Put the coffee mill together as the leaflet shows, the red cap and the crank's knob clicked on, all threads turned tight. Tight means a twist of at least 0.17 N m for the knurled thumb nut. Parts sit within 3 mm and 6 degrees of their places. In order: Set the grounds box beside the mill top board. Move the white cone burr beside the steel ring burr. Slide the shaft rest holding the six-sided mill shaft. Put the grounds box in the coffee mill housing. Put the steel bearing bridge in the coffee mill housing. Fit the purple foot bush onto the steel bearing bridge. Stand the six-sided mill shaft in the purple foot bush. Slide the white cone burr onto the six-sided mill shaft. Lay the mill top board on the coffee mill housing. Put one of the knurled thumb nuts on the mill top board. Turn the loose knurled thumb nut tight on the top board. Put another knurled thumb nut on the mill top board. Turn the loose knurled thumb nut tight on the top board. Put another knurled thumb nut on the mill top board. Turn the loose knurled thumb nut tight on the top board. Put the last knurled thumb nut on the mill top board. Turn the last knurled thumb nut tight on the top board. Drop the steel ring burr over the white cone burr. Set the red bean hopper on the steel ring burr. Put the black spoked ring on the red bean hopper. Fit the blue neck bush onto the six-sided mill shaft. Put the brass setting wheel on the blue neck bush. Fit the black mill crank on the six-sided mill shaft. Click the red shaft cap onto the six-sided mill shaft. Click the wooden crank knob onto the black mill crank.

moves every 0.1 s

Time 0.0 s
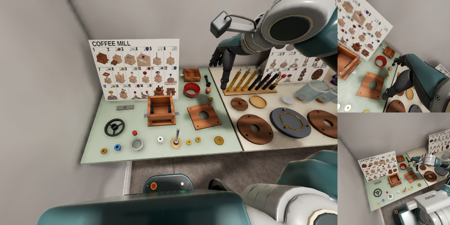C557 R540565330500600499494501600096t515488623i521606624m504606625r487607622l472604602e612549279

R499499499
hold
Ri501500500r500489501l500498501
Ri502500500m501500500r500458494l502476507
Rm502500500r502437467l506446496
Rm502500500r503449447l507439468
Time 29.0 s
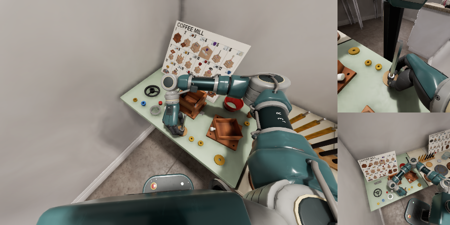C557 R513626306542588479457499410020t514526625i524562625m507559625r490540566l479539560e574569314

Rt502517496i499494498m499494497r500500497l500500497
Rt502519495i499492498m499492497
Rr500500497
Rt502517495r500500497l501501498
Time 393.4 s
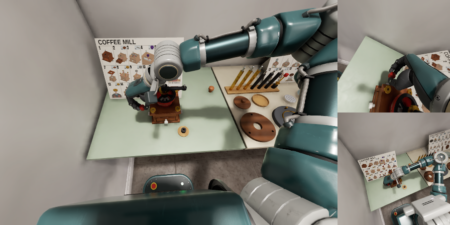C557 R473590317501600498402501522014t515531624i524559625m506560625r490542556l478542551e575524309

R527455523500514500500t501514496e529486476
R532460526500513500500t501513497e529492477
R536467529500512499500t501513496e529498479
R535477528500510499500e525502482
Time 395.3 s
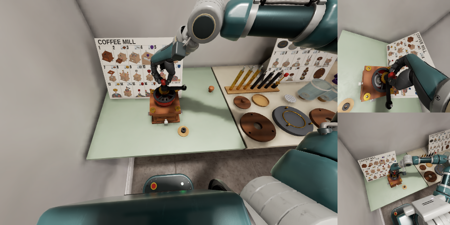C557 R494575333500600498411501545014t515531624i524559625m506560625r490543556l478542551e592523296

R499505499
R499504499
hold
R499501499
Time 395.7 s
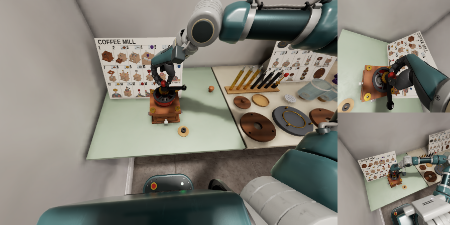C557 R494577333500600498411501545014t515531624i524559625m506560625r490543556l478542551e592523296

hold
hold
R499501499
hold
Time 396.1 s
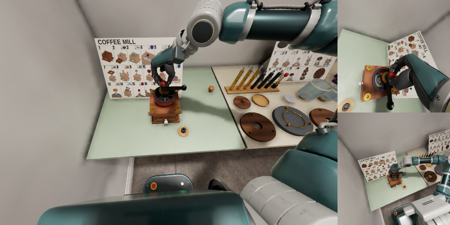C557 R494577333500600498411501545014t515531624i524559625m506560625r490543556l478542551e592524296

R499502499
R499502499
hold
hold
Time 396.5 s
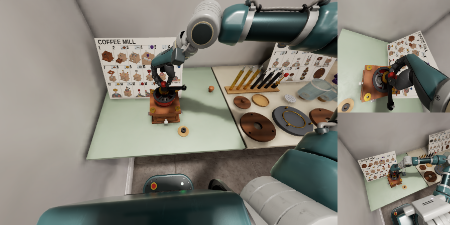C557 R494578333500600498411501545014t515531624i524559625m506560625r490543556l478542551e592524296

Rt500509497i499495498m500495498
R499499498t500503499i500498499m500498499
Rt500499500i500501500m500501500
R499497499i500502500
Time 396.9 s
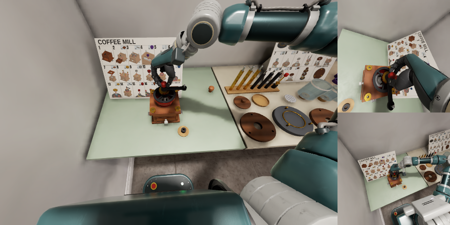C557 R494578333500600498411501545017t515529624i524560625m506561625r490543556l478542551e592524296

R499493499t500499500i500502500m500502500
R499488499t500498500i500503500m500502500
R499488499t500496500i500506500m500505500r500499501l500499501
R499491499m500505500r500499502l500500503
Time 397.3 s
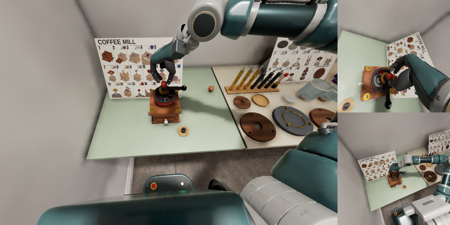C557 R494574333500600498411501545024t515526624i524565625m506565625r490542556l478542551e592523296

R499495499t500499500r500498506l500499504
Rr500499504l501498506
Ri500501500r500499506
Rr500499505l500499502
